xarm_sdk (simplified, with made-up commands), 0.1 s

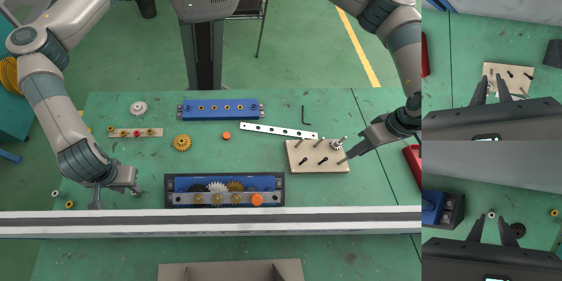R 741 -362 87, 0 0 -100, -16 -99 0, 37. L 766 366 132, 0 0 -100, 10 -100 0, 24. Base. Camera 933 -126 736, -44 7 -90, 18 98 -1
right.set_servo_cartesian([740.6, -362.2, 86.9, 179.9, 0.1, -9.3])
right.set_gripper_position(246)
left.set_servo_cartesian([766.2, 366.4, 132.0, -179.9, 0.1, 5.6])
left.set_gripper_position(163)
base.move(0.0, 0.0, 0.0)

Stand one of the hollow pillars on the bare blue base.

right.set_servo_cartesian([741.0, -362.1, 81.7, 179.9, 0.2, -9.3])
left.set_servo_cartesian([766.1, 366.5, 131.9, -179.9, 0.1, 5.6])
base.move(0.0, 0.1, 0.0)
